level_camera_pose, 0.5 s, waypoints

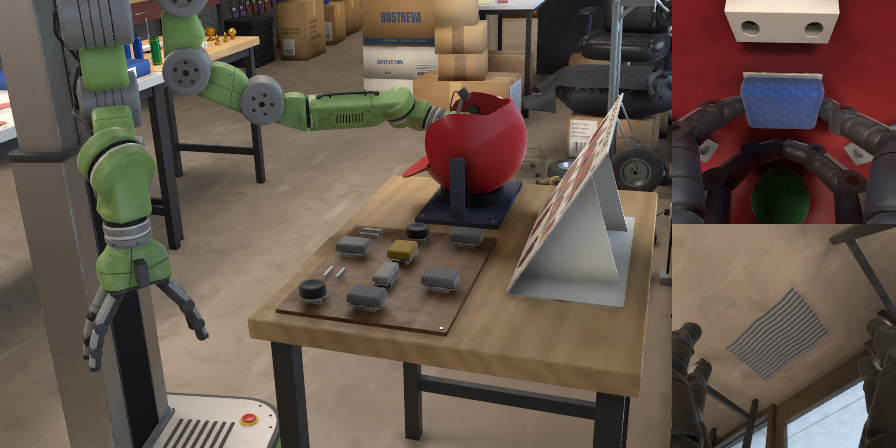R -292 534 969, 0 100 0, 88 0 47, 126, tips 18 -74 147, 18 74 147, -18 74 147, -18 -74 147. L 340 499 1692, 89 31 -34, -36 1 -93, 51, tips 18 32 146, 18 -35 146, -18 -5 140, -18 5 139. Base. Camera 629, -2 36 93, 100 6 0
R427634492500600500588500547126t500500500i500500500m500500500r500500500 L585625673589531466464501407051t500500500i500500500m500500500r500500500 B500500500

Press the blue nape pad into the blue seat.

R427633492500600500588500547126 L586625673589531466464501407036t500464486i500551478m500518490r500483491
